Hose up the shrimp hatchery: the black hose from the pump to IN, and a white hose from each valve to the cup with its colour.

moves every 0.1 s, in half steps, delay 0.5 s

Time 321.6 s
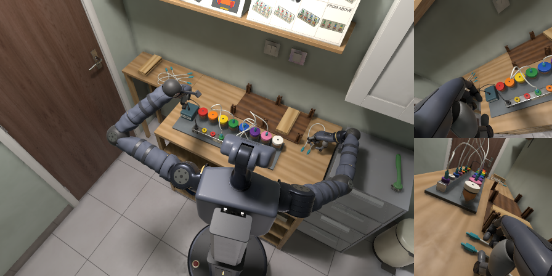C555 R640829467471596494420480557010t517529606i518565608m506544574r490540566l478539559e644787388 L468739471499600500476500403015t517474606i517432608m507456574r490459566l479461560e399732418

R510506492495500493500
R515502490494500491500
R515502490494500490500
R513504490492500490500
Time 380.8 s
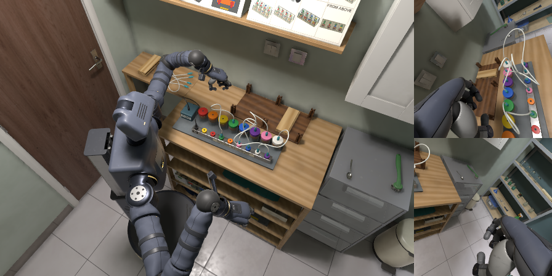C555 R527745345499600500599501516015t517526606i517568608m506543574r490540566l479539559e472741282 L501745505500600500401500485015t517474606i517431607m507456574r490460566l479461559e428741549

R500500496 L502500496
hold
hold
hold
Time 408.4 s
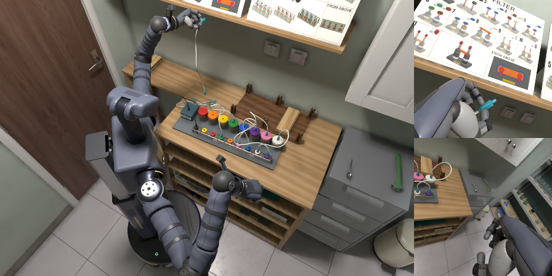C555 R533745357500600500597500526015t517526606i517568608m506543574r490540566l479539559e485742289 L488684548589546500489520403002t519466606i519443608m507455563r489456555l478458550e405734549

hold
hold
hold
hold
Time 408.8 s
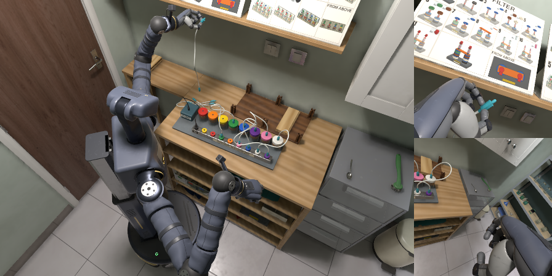C555 R533745357500600500597500526015t517526606i517568608m506543574r490540566l479539559e485742289 L488684548589546500489520403002t518466606i519443608m507455563r489456555l478458550e405734549

hold
hold
hold
L498480494501506502500
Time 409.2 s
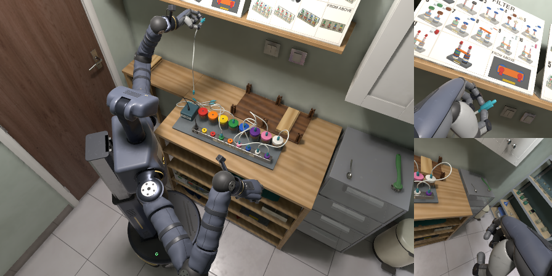C555 R533745357500600500597500526015t517526606i517568608m506543574r490540566l479539559e485742289 L488684548589546500489520403002t518466606i519443608m507455563r489456555l478458550e405734549

L493460490501512506500
L490444481499518509500
L487436471498520510500
L484432461500522511500
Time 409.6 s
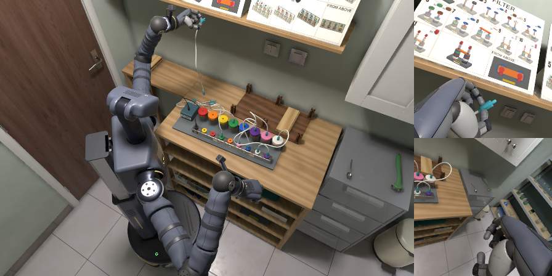C555 R533745358500600500597500526015t517526606i517568608m506543574r490540566l479539559e485742289 L487684548589546499489520403002t518466606i519443608m507455563r489456555l478458550e405734549

L479436455501524513500e533440481
L475446447500524511500
L473452442500524511500
L472462438502524510500e506448478
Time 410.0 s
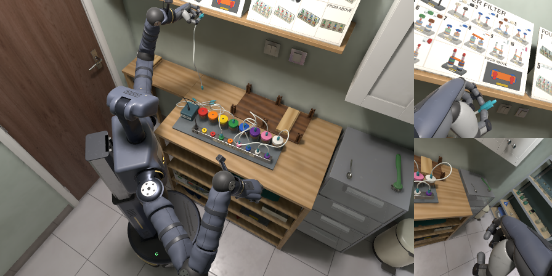C555 R533745358500600500597500526015t517526606i517568608m506543574r490540566l479539559e485742289 L485672543585552487474518405002t518466606i519443608m507455563r489456555l478458550e412727548

L473468436502524510500e489454479
L469476433502522510500t501491496e487458479
L468482429502520510500t501492496e498462481
L471486427504520509500e506468482
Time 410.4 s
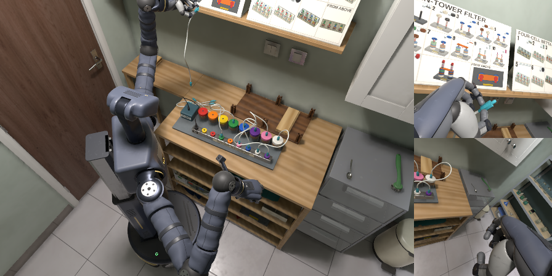C555 R532745357500600500597500526015t517526606i517568608m506543574r490540566l479539559e485742289 L480662532578558475459516410002t518466606i519443608m507455563r489456555l478458550e418715544

L478490427504522509500e505470481
L481494425504524509500e498472481
L483500425504524509500t500491496e499474483
L485504424505524511500e502476484
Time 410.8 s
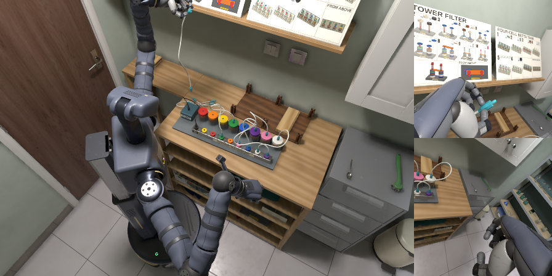C555 R532745357500600500597500526015t517526606i517568608m506543574r490540566l479539559e485741289 L473656516567564463442514420002t518466606i519443608m507455563r489456555l478458550e417706539

L487508423505524511500t501492496
L493512423504524509500t501490495i501509494
L498516423506526508500t501488494i501511493
L502520423507526510500t500490495i501509494
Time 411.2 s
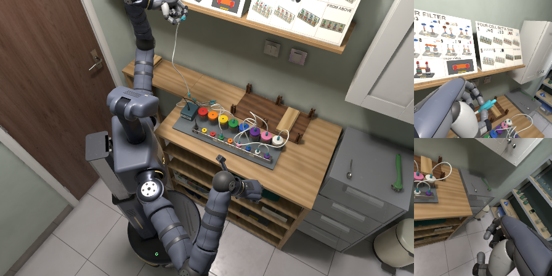C555 R533745357499600500597500526015t517526606i517568608m506543574r490540566l479539559e485742289 L469656501557569456430512430002t518466606i519443608m507455563r489456555l478458550e417700535

L505522424508524509500t501491496i502508495m500500499
L508528427508524508500t500492497
L511532428508526508500
L514536431508526508500t500491496e527498491
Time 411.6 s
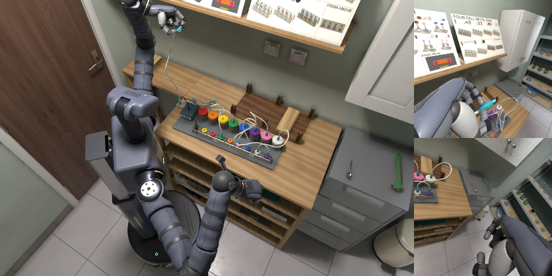C555 R533745357500600500597500526015t517526606i517568608m506543574r490540566l479539559e485742289 L466659482541575449416509446002t518466606i518443608m507455563r489456555l478458550e420696532

L518540436508526508500t501490495i502510494m500500501
L522546439508524508500t501488494i502512493
L525550441509524505500t501486492i501514491
L528552444509524505500t501487493i500513492
